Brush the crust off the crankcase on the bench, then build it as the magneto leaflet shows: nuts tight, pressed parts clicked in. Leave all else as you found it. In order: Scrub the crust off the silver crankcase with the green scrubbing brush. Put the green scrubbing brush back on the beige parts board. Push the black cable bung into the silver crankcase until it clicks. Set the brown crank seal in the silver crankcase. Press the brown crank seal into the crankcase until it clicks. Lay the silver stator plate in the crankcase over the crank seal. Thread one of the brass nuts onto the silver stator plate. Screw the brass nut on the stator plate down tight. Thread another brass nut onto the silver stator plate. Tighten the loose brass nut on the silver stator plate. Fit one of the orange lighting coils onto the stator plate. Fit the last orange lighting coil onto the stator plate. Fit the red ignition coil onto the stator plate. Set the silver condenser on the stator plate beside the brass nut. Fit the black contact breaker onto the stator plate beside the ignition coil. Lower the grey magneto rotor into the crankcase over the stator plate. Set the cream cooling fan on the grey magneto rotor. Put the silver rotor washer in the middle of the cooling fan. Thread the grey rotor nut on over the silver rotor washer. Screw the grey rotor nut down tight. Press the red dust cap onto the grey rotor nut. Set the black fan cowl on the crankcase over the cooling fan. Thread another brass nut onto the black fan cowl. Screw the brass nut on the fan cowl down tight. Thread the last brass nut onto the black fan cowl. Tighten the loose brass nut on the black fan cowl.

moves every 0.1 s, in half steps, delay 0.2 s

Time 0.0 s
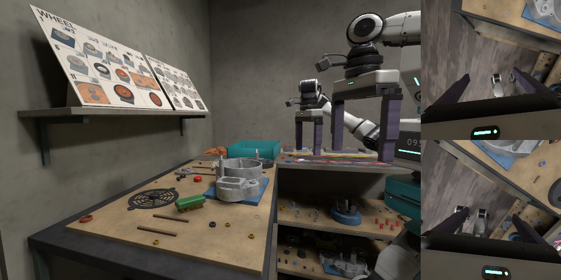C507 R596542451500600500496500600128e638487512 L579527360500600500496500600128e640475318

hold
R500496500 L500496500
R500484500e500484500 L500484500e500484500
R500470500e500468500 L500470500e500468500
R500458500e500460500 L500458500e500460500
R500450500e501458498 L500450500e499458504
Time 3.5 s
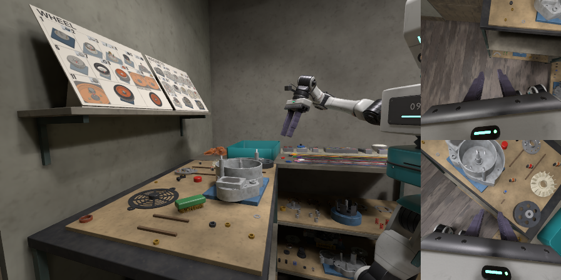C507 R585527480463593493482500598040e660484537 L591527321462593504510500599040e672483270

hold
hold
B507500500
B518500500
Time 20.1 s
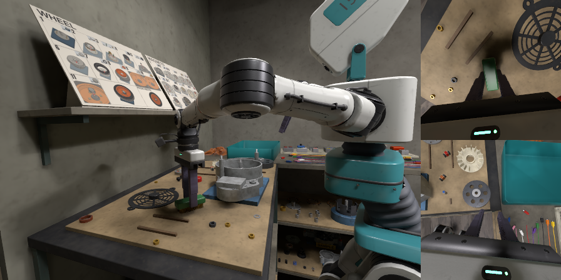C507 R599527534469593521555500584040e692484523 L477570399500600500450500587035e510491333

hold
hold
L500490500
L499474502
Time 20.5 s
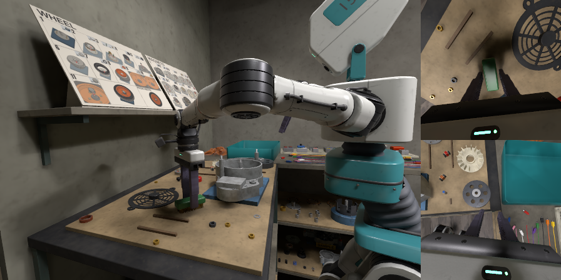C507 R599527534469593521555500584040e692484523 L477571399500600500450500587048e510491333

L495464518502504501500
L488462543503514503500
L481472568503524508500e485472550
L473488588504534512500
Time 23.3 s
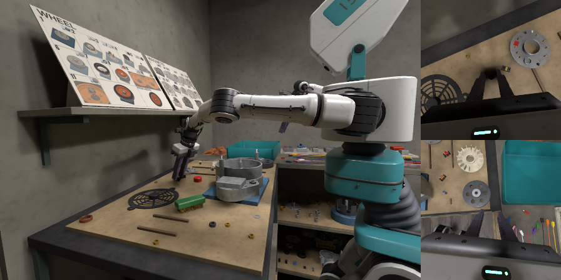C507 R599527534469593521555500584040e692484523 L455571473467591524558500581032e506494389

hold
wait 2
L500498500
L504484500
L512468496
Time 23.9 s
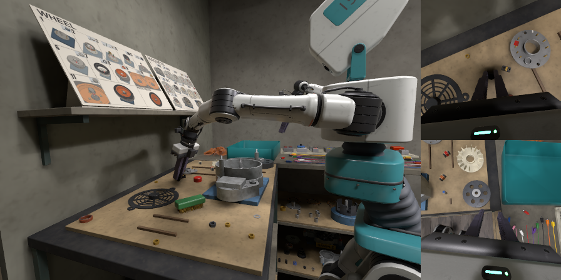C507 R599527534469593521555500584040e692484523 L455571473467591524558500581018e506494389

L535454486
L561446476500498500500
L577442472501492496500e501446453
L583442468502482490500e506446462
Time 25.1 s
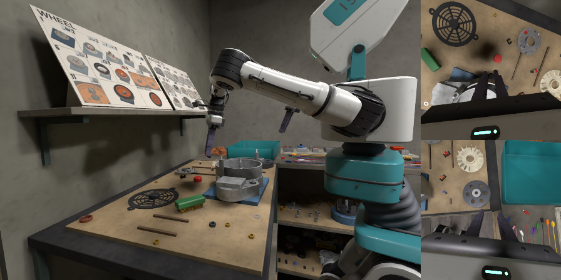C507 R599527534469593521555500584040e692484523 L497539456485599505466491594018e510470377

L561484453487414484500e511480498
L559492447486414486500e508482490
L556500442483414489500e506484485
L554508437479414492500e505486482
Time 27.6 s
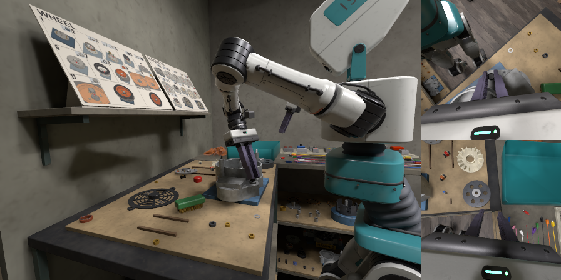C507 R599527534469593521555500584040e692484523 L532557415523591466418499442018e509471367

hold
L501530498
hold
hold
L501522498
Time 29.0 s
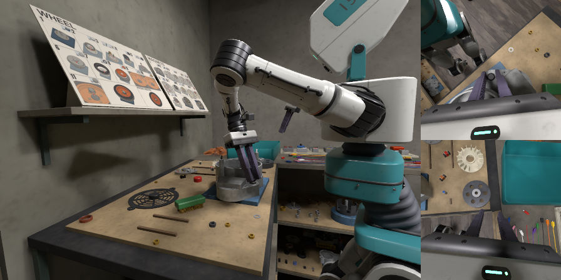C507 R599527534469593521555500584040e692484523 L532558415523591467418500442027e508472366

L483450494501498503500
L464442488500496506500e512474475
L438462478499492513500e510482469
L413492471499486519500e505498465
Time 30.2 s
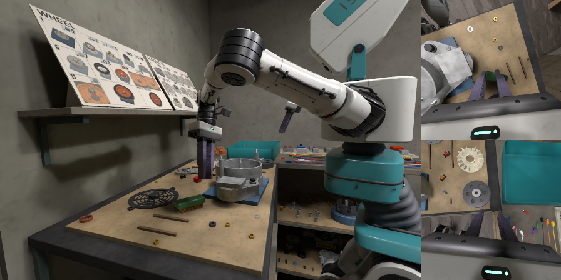C507 R599527534469593521555500584040e693484523 L480553398487596474451471418042e509476345

L393518467513474539500e499544463
L393516467515474538500e503538465
L393516467517474539500
L393516467517476539500
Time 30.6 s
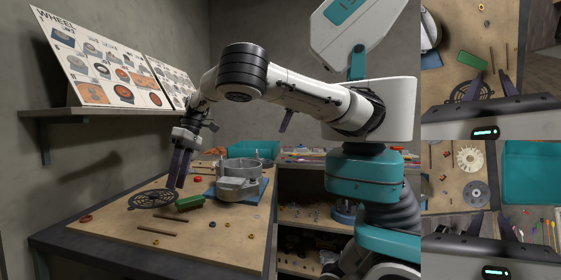C507 R599527534469593521555500584040e693484523 L457556390465591479478470407046e509485337

L393516467518478537500e502536479
L394516470519480533500e502530484
L391516478520482531500
L390514486520484531500
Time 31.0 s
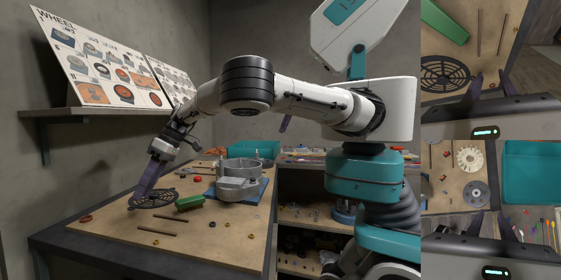C507 R599527534469593521554500584040e693484523 L433560383446582483501480402046e510491332

L391514499519486529500
L393516511517488524500
L402514520514490520500
L417512526511494515500
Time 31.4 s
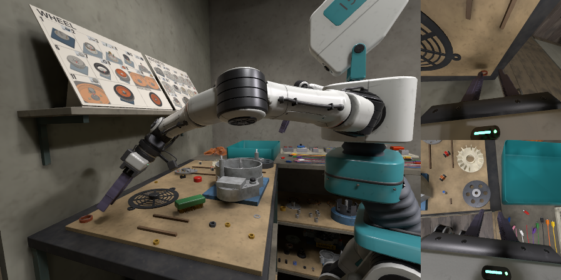C507 R599527534469593521555500584040e693484523 L412563383434574486513493401046e507495339

L441510525509498510500
L466506517504500506500
L483504511
hold
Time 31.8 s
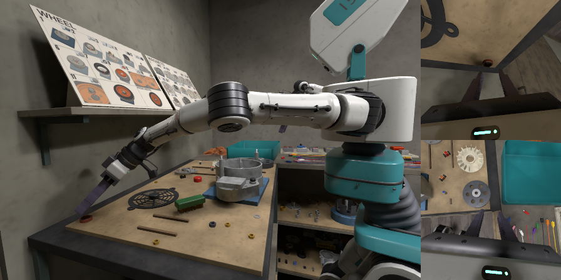C507 R599527534469593521555500584040e692484523 L399565386429570488517500401046e504498350

hold
hold
L502512501
L504524500
L503530499
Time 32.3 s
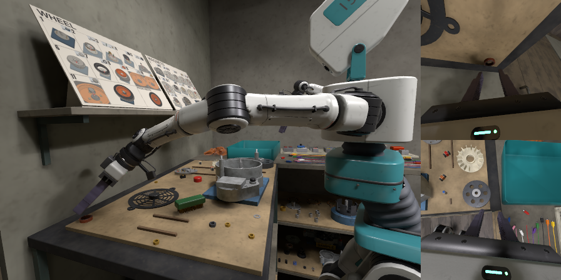C507 R599527534469593521555500584040e692484523 L398565387429569488516500401046e503499351

L501526498
L500516500
L499506502500500500460
L501500503500500500460
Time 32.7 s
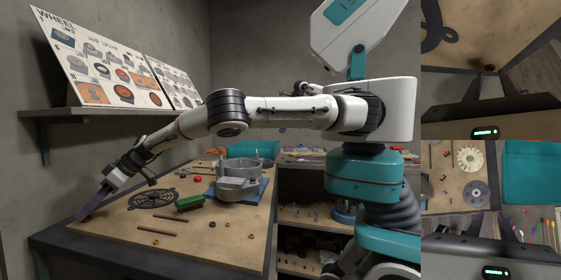C507 R599527534469593521555500584040e692484523 L399571387429569488516500401046e503501351

L502500501500500500460
L500500500500500500460
L500500500500500500490
L500500500500500500490
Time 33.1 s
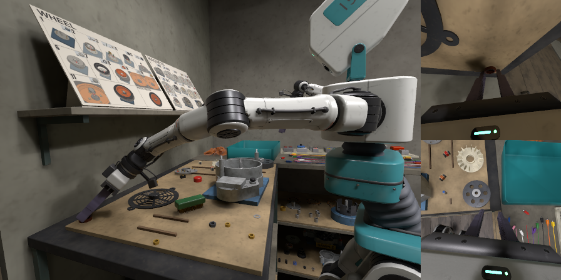C507 R599527534469593521555500584040e692484523 L399571387429569488516500401032e503501351

L500498500500500500490
L503486499e501488496
L512472496e504476484
L537466488e510476457
L561468487499502497500
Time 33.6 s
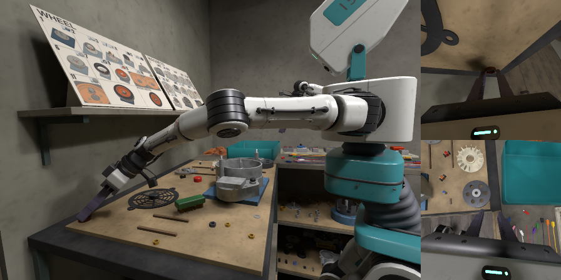C507 R599527534469593521555500584040e692484523 L400568387429569488516500401032e504498350

L576474508495508492500
L585480537491518484500
L586484556489526479500
L586488567486532475500
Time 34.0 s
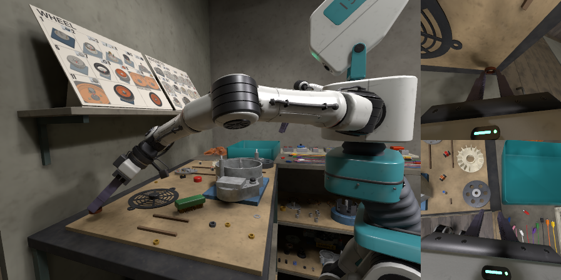C507 R599527534469593521555500584040e693484523 L416562389432573491509496401032e507494338

L586488571485538473500e501476509
L585488573485544471500
L588488572487548472500
L588488572491550473500
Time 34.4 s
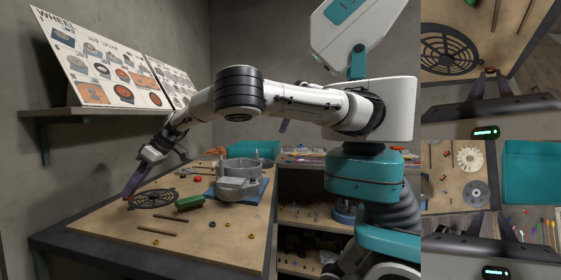C507 R599527534469593521555500584040e692484523 L434559404446584499479486403032e507490339

L588488572493550474500
L587486574494552476500e496484522
L587486574498550478500e496486522
L586486571501546481500e496488522
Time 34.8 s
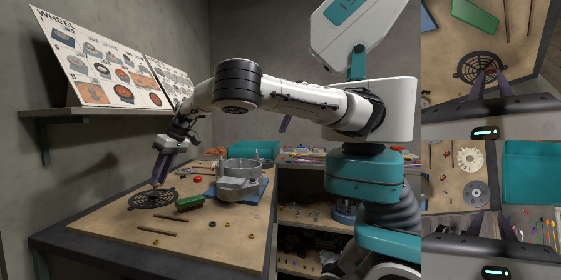C507 R599527534469593521555500584040e692484523 L452557417462592510446487417032e507487343

L585486569502542484500e496492522
L579486567503538486500e496490528
L567492555504528491500
L550498543504518495500
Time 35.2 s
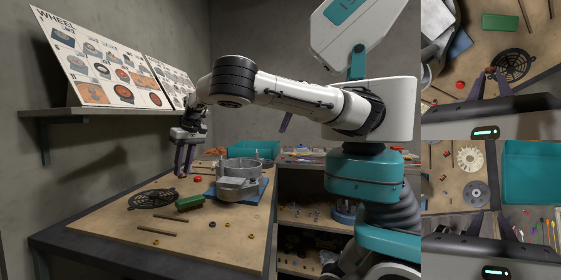C507 R599527534469593521555500584040e692484523 L471554433480596520420496440032e506485348

L530512522
L512520509501504498500
L501514503
hold
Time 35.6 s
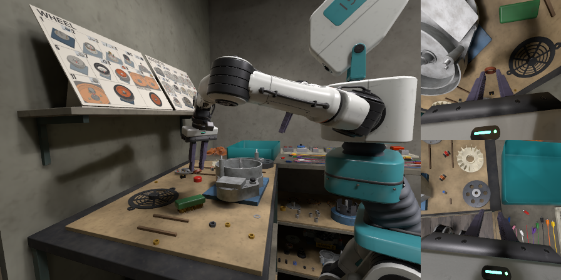C507 R599527534469593521555500584040e692484523 L480554440486596523413500450032e505485351

L500500500
hold
B500500501
B500500508
B500500520
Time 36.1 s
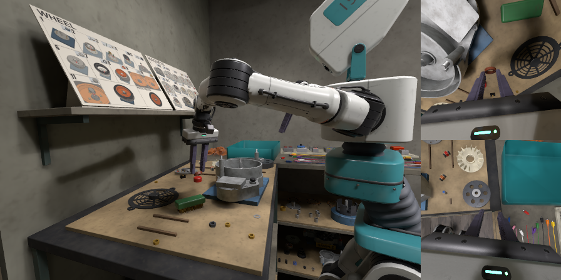C507 R599527534469593521554500584040e692484524 L480556440486596524413500450032e505486351

R498500499 L499500497 B500500535
B500500548
L499500497 B500500558
R498500499 B500500565
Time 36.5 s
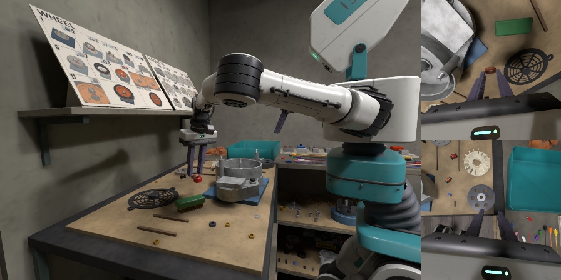C507 R583527529467593517544500590040e680484529 L477556422484596522420500440032e511486339

L501500498 B500500569
L501500498500498500500 B500500571
B500500570
B500500565
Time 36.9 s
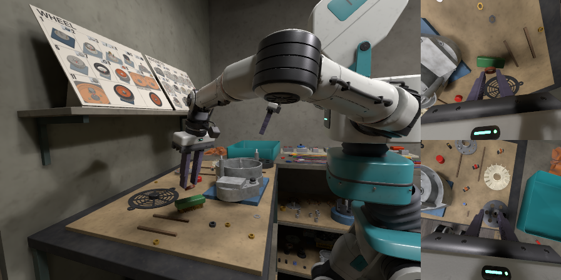C507 R557527516464593509524500597040e652484537 L476556389479596518435500424032e527486316

B500500557
B500500546
L499500502 B500500534
R502500501 B500500520
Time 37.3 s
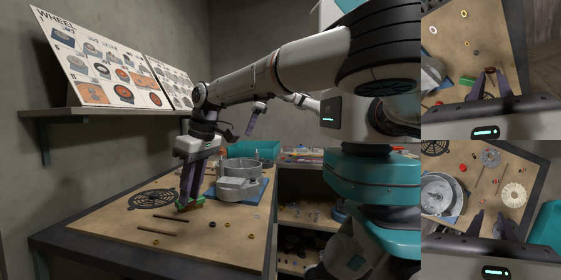C507 R539527503463593503508499600040e628484539 L480556364476596514448500414032e544486299

L499500502
R501500503 L499500504
R501500503
L500500500500502500500
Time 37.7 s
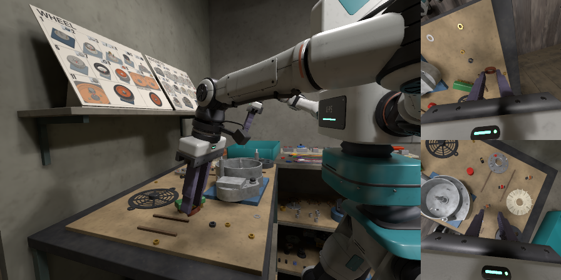C507 R537527501463593502505500600040e623484539 L481556361476596514450500413032e547486296

hold
hold
hold
L508496514500502500500
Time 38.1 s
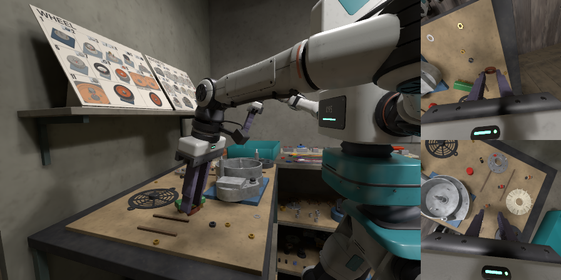C507 R537527501463593502505500600040e623484539 L481556361476596514449500414032e547486296

L516492532503508499500
L528484556505516498500
L539478577508524497500
L543474589510532497500
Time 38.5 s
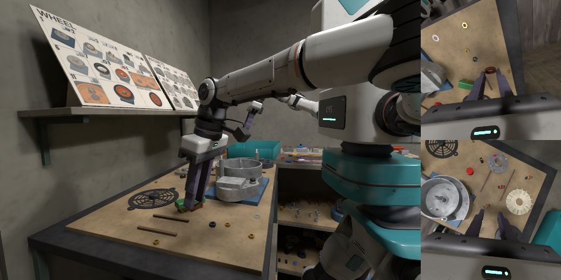C507 R537527501463593502505500600040e623484539 L484554368478596517444502417032e546485298

L545474594513538499500
L547474595515542499500e485496522
L549472596517544500500e484496524
L548470598521546502500e486502520
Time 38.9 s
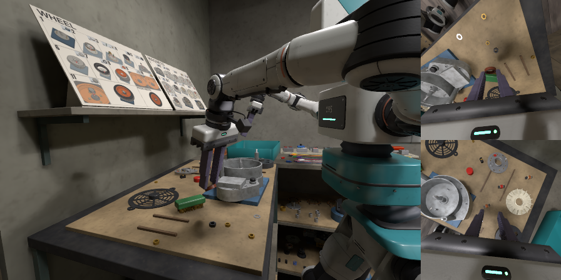C507 R537527501463593502505500600040e623484539 L495548388486594530424509436032e542484303

L547472595522546504500
L547472595523546507500
L547470595525546507500
L547470595526542510500
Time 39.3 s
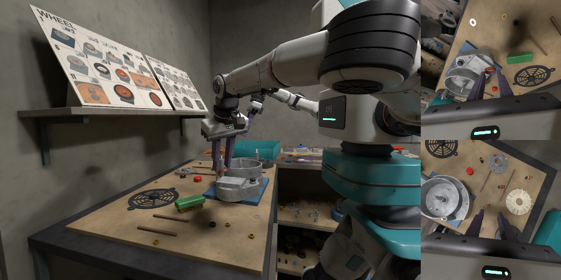C507 R537527501463593502505500600040e623484539 L507541412499587550405514473032e538485309

L548470593525538512500
L548470593525534512500
L546474593524530511500e481508544
L541486584519524512500e482508547
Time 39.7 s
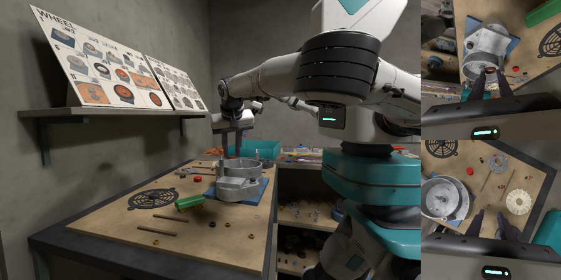C507 R537527501463593502505500600040e623484539 L518534433508576565400507503032e534490317

L536504574515518510500e484516543
L526532550510512506500
L515552529506506502500
L506548511
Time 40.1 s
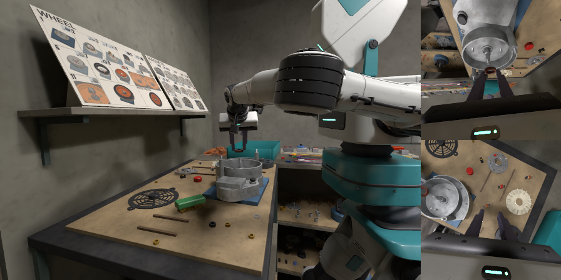C507 R537527501463593502505500600040e623484539 L524538447512570570401500516032e530493326

L501534503502500501500
L500516500
hold
hold
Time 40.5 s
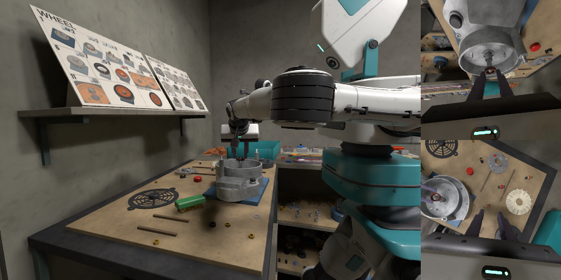C507 R537527501463593502505500600040e623484539 L525544448512569571401500517032e530497326

L499512497
L498524495
L498530495
L500532496
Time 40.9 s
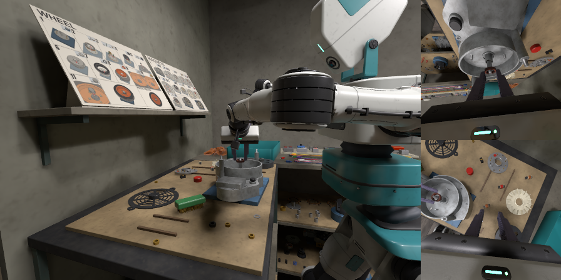C507 R537527501463593502505500600040e623485539 L525547448512569571401500517032e530498326

L501530498
L500526500
L498526499
L500524500
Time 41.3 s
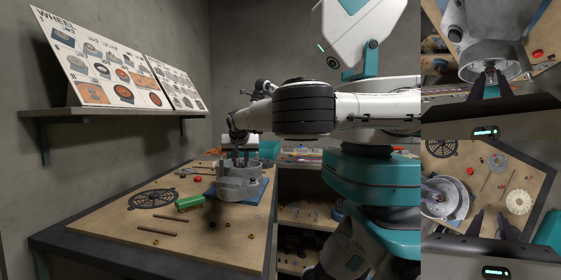C507 R537527501463593502505500600040e623485539 L525554447512569571401500517032e530502325

L500524500
L500524500
L498524499
L499530497
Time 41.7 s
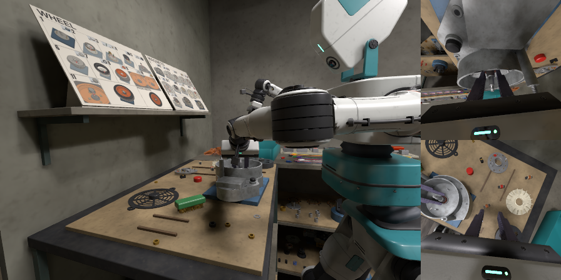C507 R537527501463593502505500600040e623484539 L525557447512569572401500517032e530504325

L498532499
L498532499494500500500
hold
hold
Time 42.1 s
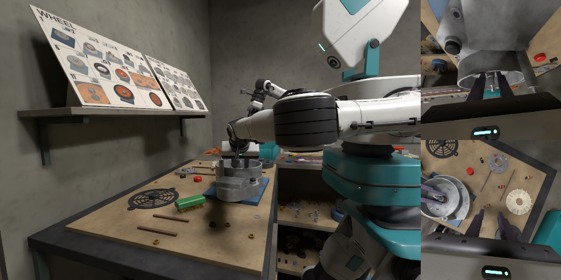C507 R538527501462593502505500600040e623484539 L525557447512568573401500517032e530505325

L498526499
L498520499
L498514499
L498508499496500500510
L498506499496500500509
hold
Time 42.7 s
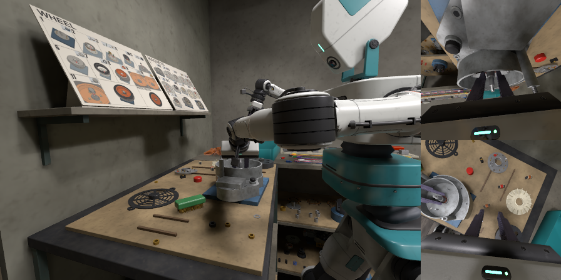C507 R538527501463593502505500600040e623485539 L525557447512569572401500517032e530505325

hold
hold
hold
hold
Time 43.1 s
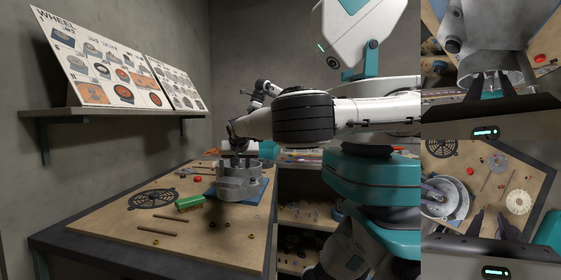C507 R537527501463593502505500600040e623485539 L525558447512570571401500517041e530504326

L499488502497500501500
L499480502493500502500
L501488503475500503500e492446542
L501500498457500507500
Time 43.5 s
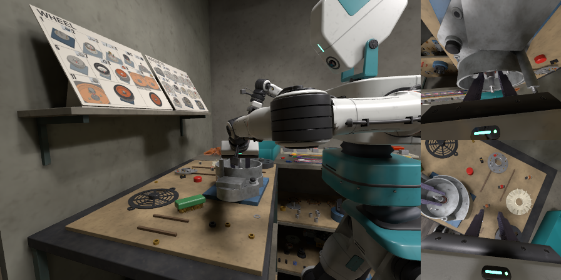C507 R537527501463593502505500600040e623484539 L525556447512571569401500517041e529502327

L501504498445500509500
L499506497441498509500
L497506497438500511500
L500502496440500511500
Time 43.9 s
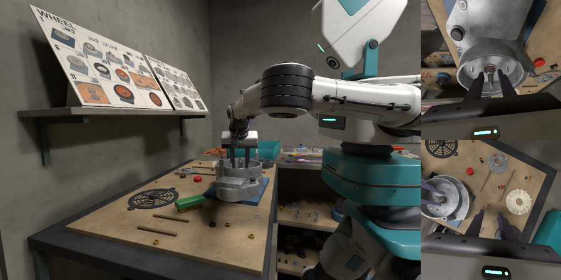C507 R537527501463593502505500600040e623484539 L525556447508590542401500517041e529486348

L501498496453500510500
L501500496468500505486
L499500497484500502500
hold
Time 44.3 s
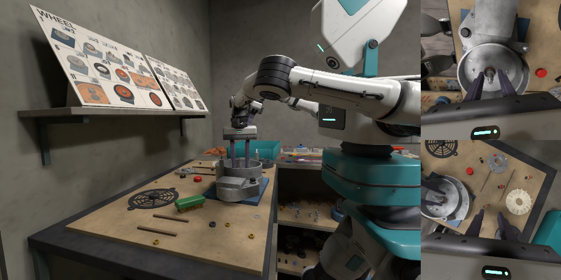C507 R537527501463593502505500600040e623484539 L525556446501600502401500517041e535480371

hold
hold
hold
L500502500
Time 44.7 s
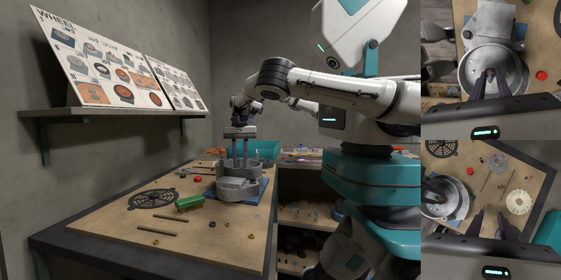C507 R537527501463593502505500600040e623484539 L525556446500600500401500517027e536480373

L500506500
L500512500
L500516500
L500516500
L500518500
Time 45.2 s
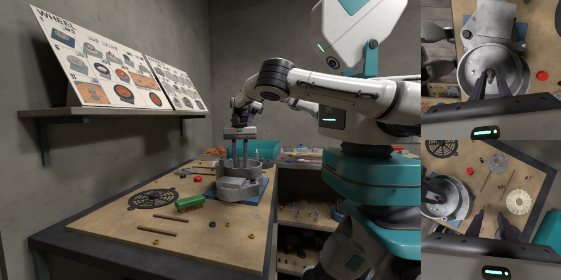C507 R537527501463593502505500600040e623484539 L525558446500600500401500517027e535481373

L500524500
L500530500
L500534500
L500536500
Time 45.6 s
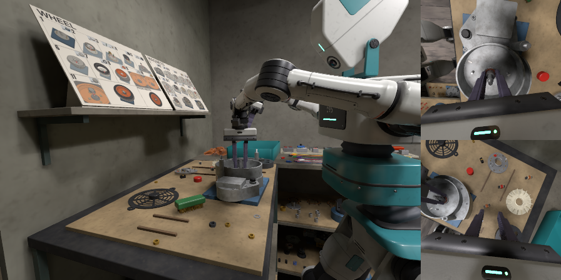C507 R538527501463593502505500600040e623484539 L525559446500600500401500517027e535482373

hold
hold
L500526500
L500518500
L500508500
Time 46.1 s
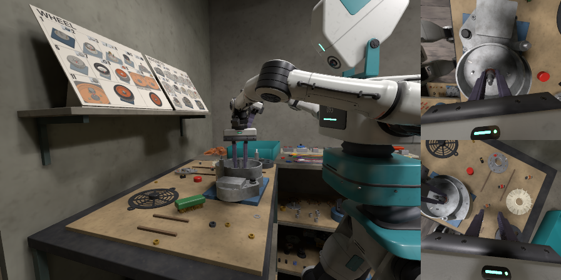C507 R538527501462593502505500600040e623485539 L525559446500600500401500517027e535482373

L500498500
L500484500
L501464498
L499436491500502500500
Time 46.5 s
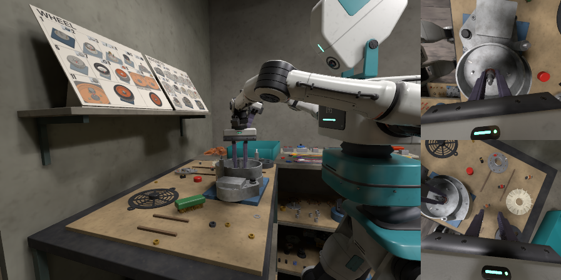C507 R537527501463593502505500600040e623485539 L525557446500600500401500517027e535481373

R498502499 L496416477499506502500
R485508501500502500500 L492418454500518504500e504450450
R467514502500504500500 L490432432502530507500
R440526505499506502500 L486456413502538507500
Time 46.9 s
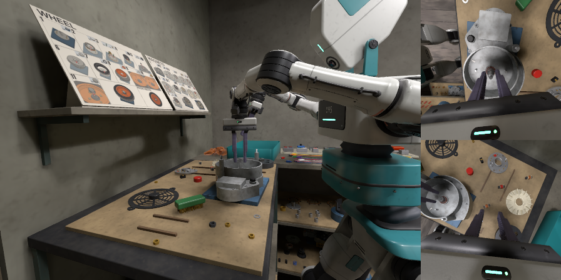C507 R537527501463593502505500600040e622484539 L524543443499600500402499521027e537472366

R416536506499510504500 L484476402501544509500
R405542509500516506500 L484488397498550510500
R400542509500518506517e430478475 L482492397498554512500
R400542509499520508500e427482472 L484492397495556513500
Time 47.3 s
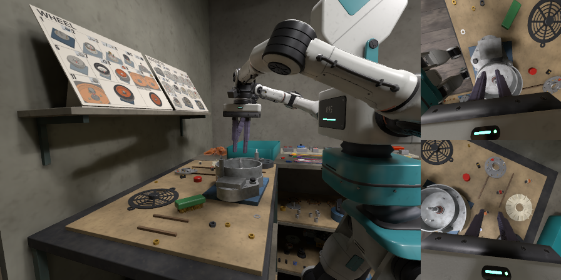C507 R522534503462592504512500599040e611480536 L521534423492600503413491549027e535469343

R400540509499520508500e428492470 L484492397494558515500
R400542509498520510500e427500468 L484494397492558514500
R400542511498522510500 L484494397491558514500
R400542511498522510500 L484492397490558515500
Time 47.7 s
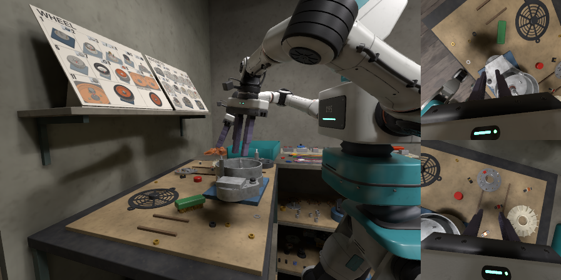C507 R498544505458590510528502596057e594478529 L516532397482598507449485585027e539472319

R400540509498520510500 L484492397489558517500e552528402
R400540509496518509500 L484492397487556517500e559530407
R400540509496516509500 L484490397488552515500e563536415
R412540507499512508500 L484490397488546515500e565540424
